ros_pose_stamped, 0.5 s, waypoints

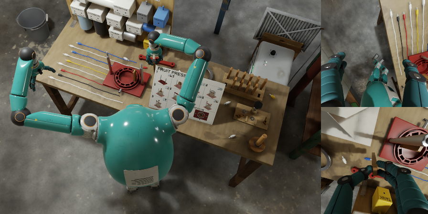R 475 -165 191, -1 -1 -100, 13 99 -1, 6, tips 0 -11 145, 12 12 146, -12 12 146. L 361 469 315, 1 0 -100, 64 -77 1, 126, tips 0 75 145, 12 -74 147, -12 -74 147. Base. Camera -593 0 1771, 43 -9 -90, -15 -99 3
right_pose: {position: {x: 0.4747, y: -0.1650, z: 0.1914}, orientation: {x: -0.065, y: -0.998, z: 0.004, w: 0.006}}
right_gripper: {position: 0.0056}
right_thumb: {thumb_x: 0.0000, thumb_y: -0.0110, thumb_z: 0.1446}
right_index: {index_x: 0.0115, index_y: 0.0117, index_z: 0.1461}
right_middle: {middle_x: -0.0115, middle_y: 0.0117, middle_z: 0.1461}
left_pose: {position: {x: 0.3610, y: 0.4692, z: 0.3149}, orientation: {x: 0.940, y: 0.342, z: 0.006, w: 0.002}}
left_gripper: {position: 0.1261}
left_thumb: {thumb_x: 0.0000, thumb_y: 0.0751, thumb_z: 0.1454}
left_index: {index_x: 0.0115, index_y: -0.0740, index_z: 0.1466}
left_middle: {middle_x: -0.0115, middle_y: -0.0740, middle_z: 0.1466}
base: {forward: 0.0000, left: 0.0000, turn_left: 0.000}

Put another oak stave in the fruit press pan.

right_pose: {position: {x: 0.4842, y: -0.0503, z: 0.1904}, orientation: {x: -0.014, y: -1.000, z: 0.003, w: 0.004}}
right_gripper: {position: 0.0000}
right_thumb: {thumb_x: 0.0000, thumb_y: 0.0150, thumb_z: 0.1296}
right_index: {index_x: 0.0115, index_y: -0.0099, index_z: 0.1356}
right_middle: {middle_x: -0.0115, middle_y: -0.0099, middle_z: 0.1356}
left_pose: {position: {x: 0.3608, y: 0.4693, z: 0.3150}, orientation: {x: 0.940, y: 0.342, z: 0.006, w: 0.003}}
base: {forward: -0.0003, left: -0.0002, turn_left: 0.000}
